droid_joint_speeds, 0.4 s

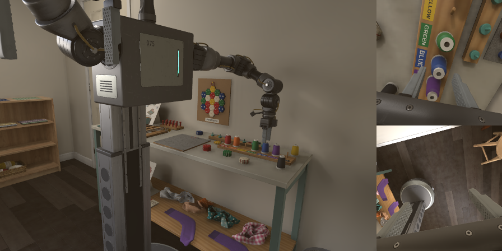R joints -18 134 22 108 -72 39 130, 427 -467 1249, 0 0 -100, 0 -100 0, 110. L joints 72 87 -99 102 -64 -7 -76, 324 595 892, 0 0 -100, 0 100 0, 51. Torso joints 818. Base. Camera 721 -604 1226, -60 77 -22, 79 62 2

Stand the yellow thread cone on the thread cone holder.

[-0.01, 0.01, 0.00, -0.01, 0.00, 0.01, 0.00, 0.00, 0.13, -0.25, 0.04, -0.69, -0.14, 0.23, -0.38, 0.54, -0.002, 0.000, 0.000, 0.000]
